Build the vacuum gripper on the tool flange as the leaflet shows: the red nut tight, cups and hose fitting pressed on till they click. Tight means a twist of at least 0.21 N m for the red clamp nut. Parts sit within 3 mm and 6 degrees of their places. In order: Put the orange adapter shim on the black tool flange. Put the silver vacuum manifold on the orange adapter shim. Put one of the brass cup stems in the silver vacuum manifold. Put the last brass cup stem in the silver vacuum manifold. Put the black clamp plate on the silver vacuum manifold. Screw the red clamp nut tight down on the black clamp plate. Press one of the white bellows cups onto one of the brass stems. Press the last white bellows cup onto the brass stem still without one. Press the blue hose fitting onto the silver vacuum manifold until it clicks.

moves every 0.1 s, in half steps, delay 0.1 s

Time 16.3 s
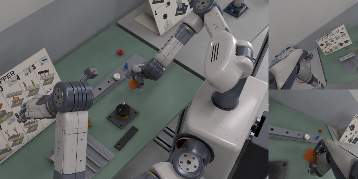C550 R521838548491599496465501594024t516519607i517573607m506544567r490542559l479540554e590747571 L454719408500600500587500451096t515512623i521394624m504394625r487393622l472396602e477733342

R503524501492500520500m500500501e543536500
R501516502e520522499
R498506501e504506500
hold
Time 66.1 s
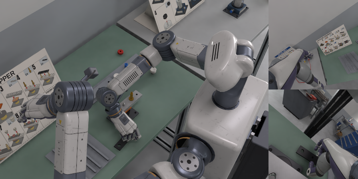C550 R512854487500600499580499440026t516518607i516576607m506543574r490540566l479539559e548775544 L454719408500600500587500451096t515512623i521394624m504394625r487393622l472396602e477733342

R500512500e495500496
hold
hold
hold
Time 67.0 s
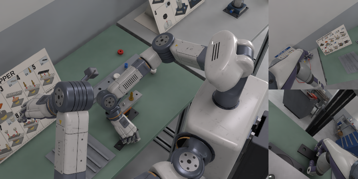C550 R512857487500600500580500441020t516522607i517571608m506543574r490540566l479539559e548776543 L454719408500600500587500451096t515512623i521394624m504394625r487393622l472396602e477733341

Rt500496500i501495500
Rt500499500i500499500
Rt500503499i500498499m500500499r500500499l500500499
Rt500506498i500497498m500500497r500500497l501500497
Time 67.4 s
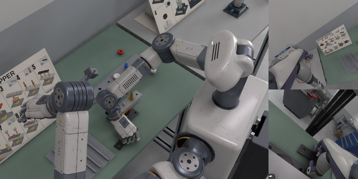C550 R512857487499600500580500441019t517521607i518566608m506543574r490540566l479539559e548776543 L454719408500600500587500451096t515512623i521394624m504394625r487393622l472396602e477733341

hold
Rt500505499i501494498m500500497r500500497
Rm500500497r500500497l501500498
Rm500500497l500500498
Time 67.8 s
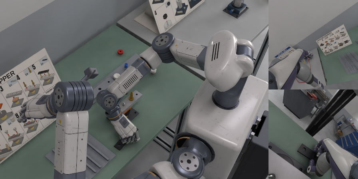C550 R512857487499600500580500441016t517524606i517567607m506543571r490540563l479539557e548776543 L454719408500600500587500451096t515512623i521394624m504394625r487393622l472396602e477733341

Rm500500497r500500497l500500498
R500502500m500500497r500500497l500500498
R500500500
R500494500m500500497r500501497l500501498
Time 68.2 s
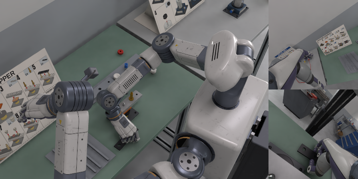C550 R512857487499600500580500441016t517525607i517567608m506543567r490540560l479539554e548776543 L454719408500600500587500451096t515512623i521394624m504394625r487393622l472396602e477733341

R500488500
R500482500
R500480500m500501498r500501499l500501499
R500472500
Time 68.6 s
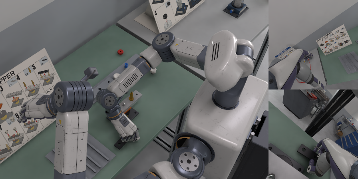C550 R512855487499600500580500440016t517525607i517567608m506543565r490541557l479540552e548775544 L454719408500600500587500451096t515512623i521394624m504394625r487393622l472396602e477733341

R500460500
R501438502502502499500m500501499r499501499l500501499
R498420505e502456521
R497400511500504500500e505444527
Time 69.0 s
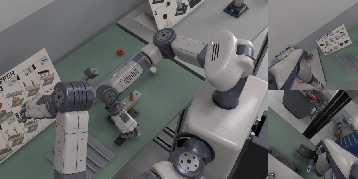C550 R512849487499600500580501440016t517525607i517567608m506544563r490541557l478541551e549772546 L454719408500600500587500451096t515512623i521394624m504394625r487393622l472396602e477733341

R497390520500506500500e511440530
R494394537499506498500e518444531
R493410553499506498500e525452530
R487440572500506500500e528462528
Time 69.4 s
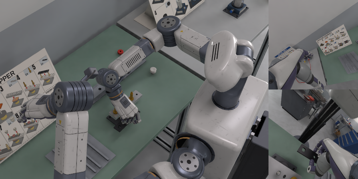C550 R512826491499600500578501437016t517525607i517567608m506545562r490542556l478542551e551760553 L454719408500600500587500451096t515512623i521394624m504394625r487393622l472396602e477733342

R486472586
R486500591500504500500
R487516583
R491528561502502499500
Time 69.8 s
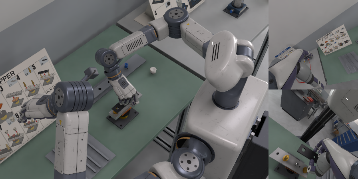C550 R509818507499600500576501435016t517525607i517567608m506545562r490542556l478542551e557755558 L454719408500600500587500451096t515512623i521394624m504394625r487393622l472396602e477733342

R495530534
R497522513
R499510503500500500500
hold
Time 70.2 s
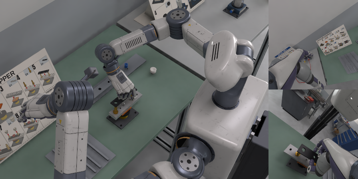C550 R508823516499600500575501434016t517525607i517567608m506545562r490542556l478542551e559757559 L454719408500600500587500451096t515512623i521394624m504394625r487393622l472396602e477733342

hold
hold
R500502500504500500500
R501506497507500501500
R501512497
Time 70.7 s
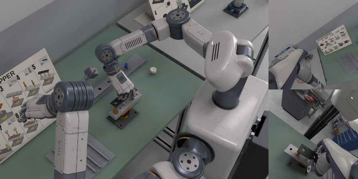C550 R508823516499600500575501434016t517525607i517567608m506545562r490542556l478542551e559757559 L454719408500600500587500451096t515512623i521394624m504394625r487393622l472396602e477733342

R501518497503500501500
R500524500
R500522500e496502497
R500514500
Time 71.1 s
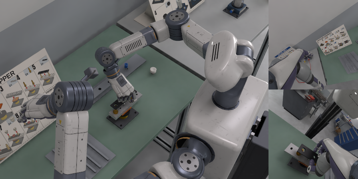C550 R508827516499600504575503434016t517525607i517567608m506545562r490542556l478542551e558759558 L454719408500600500587500451096t515512623i521394624m504394625r487393622l472396602e477733342

R500504500
hold
hold
R500508500
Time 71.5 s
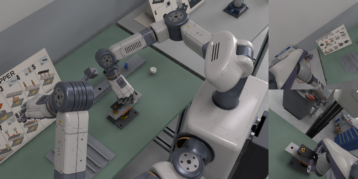C550 R508829516499600504575503434016t517525607i517567608m506545562r490542556l478542551e558758558 L454719408500600500587500451096t515512623i521394624m504394625r487393622l472396602e477733342

R500516500498500501500
R500524500
R500528500
R500530500
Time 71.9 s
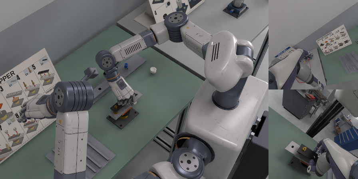C550 R508832516499600503575503434016t517525607i517567608m506545562r490542556l478542551e558760557 L454719408500600500587500451096t515512623i521394624m504394625r487393622l472396602e477733342

R500528500
R500518500
hold
hold
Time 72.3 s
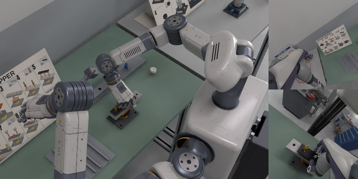C550 R508837516499600503575503434016t517525607i517567608m506545562r490542556l478542551e558763557 L454719408500600500587500451096t515512623i521394624m504394625r487393622l472396602e477733342

Rt499502499i500497499
Rt500501500i500499500
Rt500498500i500502500
Rt500495500i500504500
Rt499494500i499505500
Rt499496500i499505500m500500501
Rt500499500m500499505r500498503l500499501
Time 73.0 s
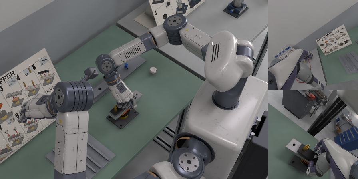C550 R508837516499600503575503434024t517519607i517571608m506545562r490542556l478542551e558763557 L454719408500600500587500451096t515512623i521394624m504394625r487393622l472396602e477733342

Rt500501500i500501500m500499506r500499506l501498505
Rm500500506r500499505l500498504
Rm500500506l501499506
R500494500m500500505r500500502
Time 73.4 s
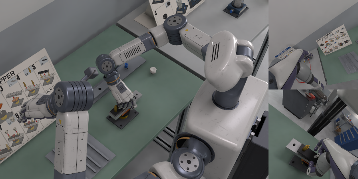C550 R508837516499600503575503434024t516520607i516573608m506544569r490541561l478540555e558763557 L454719408500600500587500451096t515512623i521394624m504394625r487393622l472396602e477733342

R500482500m500499504r500500502l501499504
R500470500r500500502l500500502
R500462500r500500502
R500466500m500500501r500500502l500500501
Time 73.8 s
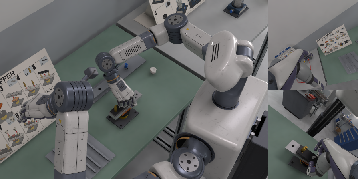C550 R508833516498600503575503434023t516520607i517573608m506543574r490540563l478539559e558762557 L454719408500600500587500451096t515512623i521394624m504394625r487393622l472396602e477733342

Rr500500502
hold
R498500501499500498500
hold
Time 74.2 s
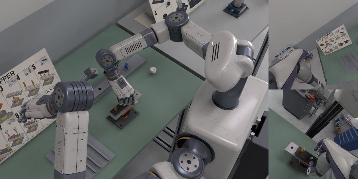C550 R508829516499600503575503434023t516520607i517573608m506543574r490540565l478539560e559760558 L454719408500600500587500451096t515512623i521394624m504394625r487393622l472396602e477733342

R500500500
Rt500500499
Rt501499503i499503505
Rt502491512i498513514
Rt501479517i498525516
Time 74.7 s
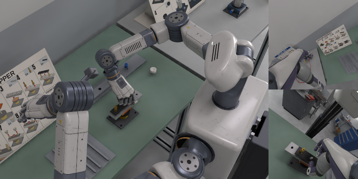C550 R508829516499600503575502434025t517519608i516575611m506543574r490540566l478539560e558760558 L454719408500600500587500451096t515512623i521394624m504394625r487393622l472396602e477733342

Rt498471513i500527510
Rt498478505
Rt498487499i501507499
hold
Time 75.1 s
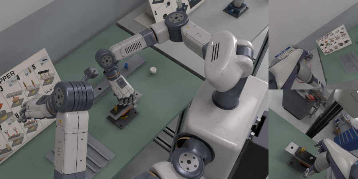C550 R508829516499600503575502434066t516492624i515604624m506543574r490540566l478539560e558760558 L454719408500600500587500451096t515512623i521394624m504394625r487393622l472396602e477733342

hold
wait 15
R500496500500502500500t500502501i500499501
R499476503500510500500t500517501i500488501e506480508
R499452507500520500500
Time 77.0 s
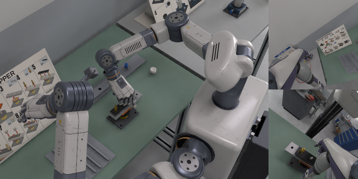C550 R508829516499600503575502434071t515488623i515604624m506543574r490540566l478539560e559760558 L454719408500600500587500451096t515512623i521394624m504394625r487393622l472396602e477733342

R498432521500532500500i500487500
R499428537500542500500t500511500i500489500
R496444563500552500500t500514500i500488500
R496474583500558500500t500507500i500488500
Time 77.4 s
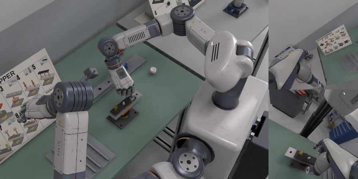C550 R508817520500600503560503420045t515506624i515588625m506543574r490540566l478539560e564754562 L454719408500600500587500451096t515512623i521394624m504394625r487393622l472396602e477733342

R495502595497564499500t500504500i500495500e558496524
R495518595497568499500t500502500i500496500e560502521
R493522591500568500500e556506516
R496524588500570500500t500503500e555506515
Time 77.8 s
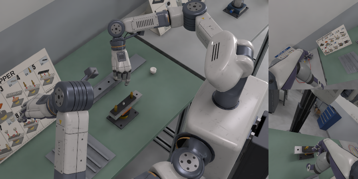C550 R507815538501600502520501402031t515514624i515578625m506543574r490540566l478539560e576753567 L454719408500600500587500451096t515512623i521394624m504394625r487393622l472396602e477733342

R495522581501568502500t500503500i500495500m500500499
R496524583501570502500t501511499i501487498m500500497r500500498l501500498
R495522581501568502500t500504500i500496500m500500499r500500501l501500500
R496522583501570502500t500499500i500504500m500500501r500500501
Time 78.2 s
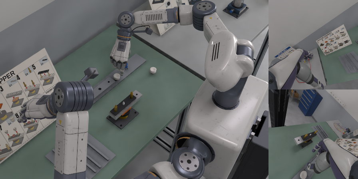C550 R506820555502600501471501404023t515519624i515572625m506543573r490540565l478539559e586754569 L454719408500600500587500451096t515512623i521394624m504394625r487393622l472396602e477733341

R495522581501570502500i499508501l500500501e537500506
R495522581501570502500e536494504
R495522581501570502500
R496522583501568502500
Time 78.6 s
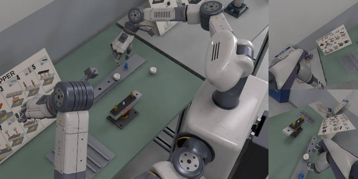C550 R505825572502600500428501430026t515519624i515575625m506543574r490540566l479539560e594755571 L454719408500600500587500451096t515512623i521394624m504394625r487393622l472396602e477733341

R496524588501568502500
R495526590501568502500
R494528598503570501500
R493532600503570501500e484500499
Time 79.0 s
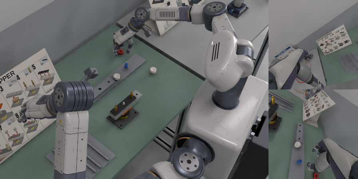C550 R504829590501600499404501472026t515518624i515575625m506543574r490540566l479539560e597756571 L454719408500600500587500451096t515512623i521394624m504394625r487393622l472396602e477733342

R492542594503562501500e469506496
R492550585503554501500
R494556559503542501500
R498552530503528501500
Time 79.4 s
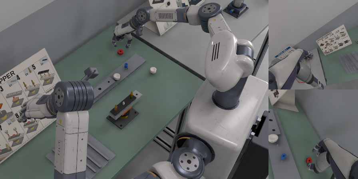C550 R503837609500600499401500516026t515518624i515575625m506543574r490540566l479539560e592758570 L454719408500600500587500451096t515512623i521394624m504394625r487393622l472396602e477733341

R498534510502514499500
hold
hold
R500500500
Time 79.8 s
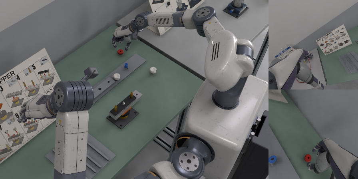C550 R503844613500600500404500529026t515518624i515575625m506543574r490540566l479539560e588761569 L454719408500600500587500451096t515512623i521394624m504394625r487393622l472396602e477733341

hold
hold
R500518500
R500532500
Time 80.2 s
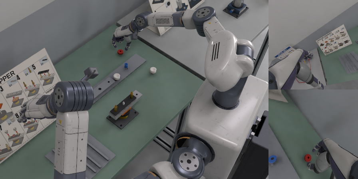C550 R503845614500600500404500529026t515518624i515575625m506543574r490540566l479539560e588761569 L454719408500600500587500451096t515512623i521394624m504394625r487393622l472396602e477733341

R500538500
R500530500
R500520500
hold
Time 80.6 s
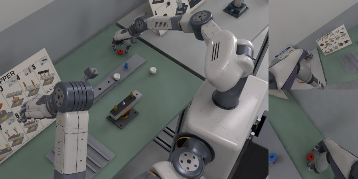C550 R503851614500600500404500529026t515518624i515575625m506543574r490540566l479539560e586766567 L454719408500600500587500451096t515512623i521394624m504394625r487393622l472396602e477733341

R500500500
hold
hold
Rt500506500i500495500
hold
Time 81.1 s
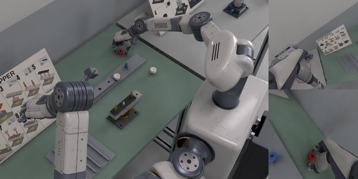C550 R503852614500600500404500529026t515518624i515575625m506543574r490540566l479539560e586766567 L454719408500600500587500451096t515512623i521394624m504394625r487393622l472396602e477733341

Ri500494500
Rt500504500i500494500
Rt500504500i500494500
Ri500494500
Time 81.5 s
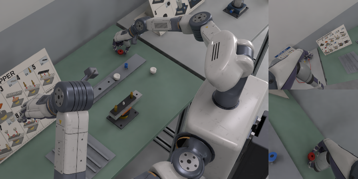C550 R503852614500600500404500529016t515525624i515568626m506543574r490540566l479539560e586766567 L454719408500600500587500451096t515512623i521394624m504394625r487393622l472396602e477733341

Rt499500500i500498500
Rt500506499i501492498m500500499r500500499l500500499
Rt501513497i502486496m500500497r500500497l501500497
Rt502518495i503483494
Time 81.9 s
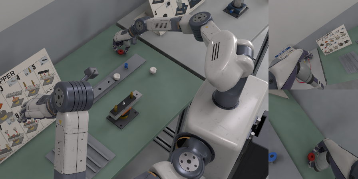C550 R503852614500600500404500529014t515525625i515566626m506543574r490540566l478539559e586766567 L454719408500600500587500451096t515512623i521394624m504394625r487393622l472396602e477733341

R499488498498498501500i502485495m500500497r500500497
R499464498498492501500t502519495i502483495m500500497r500500497l501500497
R501442484500478500500m500500497
R501432459500458500500t502518495m500500497r500500497e531464513
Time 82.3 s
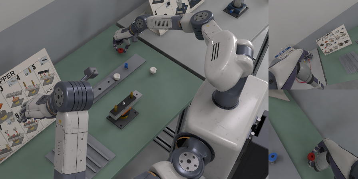C550 R503847613500600500403500525013t515527624i515565625m507544570r490540562l479539556e587765567 L454719408500600500587500451096t515512623i521394624m504394625r487393622l472396602e477733341

R503436436500442500500m500500497r500501497l500500498
R504450424500432500500
R504464421500428500500m500500497r500501497l500501498
R503474419497426499500
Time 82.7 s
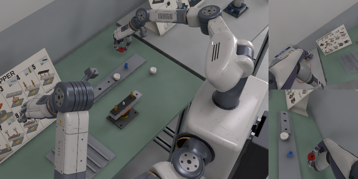C550 R503836600500600501401500485013t515527624i515565626m507544567r490541559l479539553e593760570 L454719408500600500587500451096t515512623i521394624m504394625r487393622l472396602e477733342

R504478426497428499500e484498499
R504480428497426499500m500501498r500501499l500501499e473500496
R503480431497426499500e466498495
R503482431499426498500
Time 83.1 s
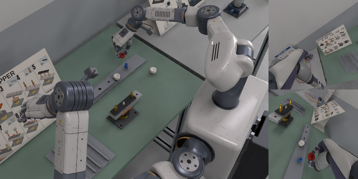C550 R504831585500600500421500438013t515527624i515565626m507544564r490542557l479540552e592759569 L454719408500600500587500451096t515512623i521394624m504394625r487393622l472396602e477733342

R502482434499428498500r499501499l500501499
R501482436499428498500
R501484436497426499500
R502482438499426498500e451494487
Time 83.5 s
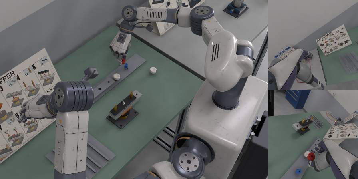C550 R505827572500600501461501408013t515527624i515565626m507545563r490543556l478542551e584759568 L454719408500600500587500451096t515512623i521394624m504394625r487393622l472396602e477733342

R504482437499426498500e455486487
R504482437500428500500e458488488
R503484436499428498500e454492485
R501482436499428498500e453492484
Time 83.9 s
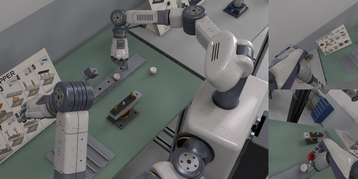C550 R505823559500600500512501401013t515527624i515565626m507545563r490543556l478542551e575758566 L454719408500600500587500451096t515512623i521394624m504394625r487393622l472396602e477733342

R501482436499428498500e455490483
R502482438500428500500e462488483
R503480436500428500500e460488483
R504480433499428498500e460490480
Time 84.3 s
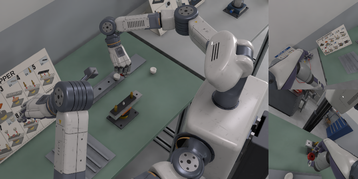C550 R506820548500600500554501416013t515527624i515565626m507545563r490543556l478542551e567756563 L454719408500600500587500451096t515512623i521394624m504394625r487393622l472396602e477733342

R505480430499428498500e455488478
R503478427500430500500e458474479
R503482422500430500500e453462475
R504486417499428498500e444454466
